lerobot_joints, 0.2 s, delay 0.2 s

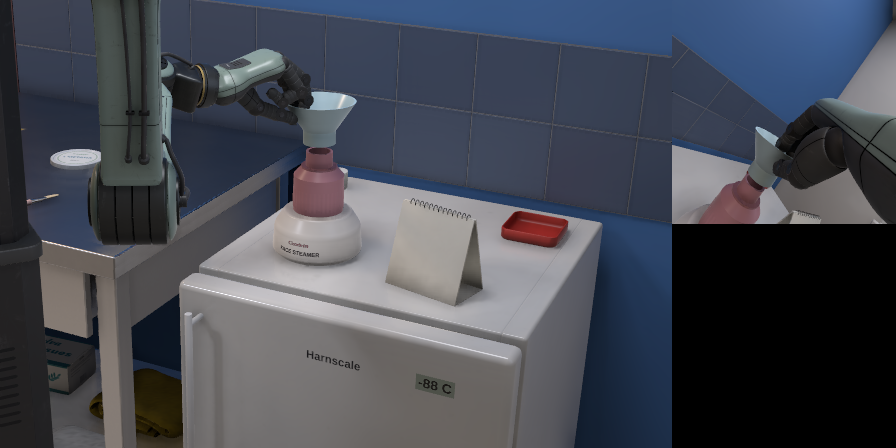R joints -68 -8 113 -75 -69 70, 446 326 248, 70 3 -71, 71 3 70, 0, tips 19 47 148, 30 64 150, 8 65 149, -13 49 72. Torso joints 816. Base. Camera -297 -1174 731, 45 81 -37, 88 -47 3
{"j1.pos": -68.1, "j2.pos": -8.2, "j3.pos": 113.4, "j4.pos": -74.6, "j5.pos": -69.0, "j6.pos": 70.0, "grip.pos": 0, "thumb_x.pos": 19.3, "thumb_y.pos": 47.5, "thumb_z.pos": 147.9, "index_x.pos": 30.5, "index_y.pos": 63.8, "index_z.pos": 149.6, "middle_x.pos": 8.3, "middle_y.pos": 65.3, "middle_z.pos": 149.0, "ring_x.pos": -13.5, "ring_y.pos": 48.9, "ring_z.pos": 72.2, "t1.pos": 816.0, "forward.pos": 0.0, "left.pos": 0.0, "turn_left.pos": 0.0}

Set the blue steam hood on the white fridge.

{"j1.pos": -68.2, "j2.pos": -8.2, "j3.pos": 113.5, "j4.pos": -75.1, "j5.pos": -69.0, "j6.pos": 70.0, "grip.pos": 0, "thumb_x.pos": 22.5, "thumb_y.pos": 71.0, "thumb_z.pos": 138.4, "index_x.pos": 27.9, "index_y.pos": 52.2, "index_z.pos": 144.8, "middle_x.pos": 7.2, "middle_y.pos": 54.5, "middle_z.pos": 143.6, "ring_x.pos": -13.5, "ring_y.pos": 50.4, "ring_z.pos": 68.2, "t1.pos": 816.0, "forward.pos": 0.0, "left.pos": 0.0, "turn_left.pos": 0.0}
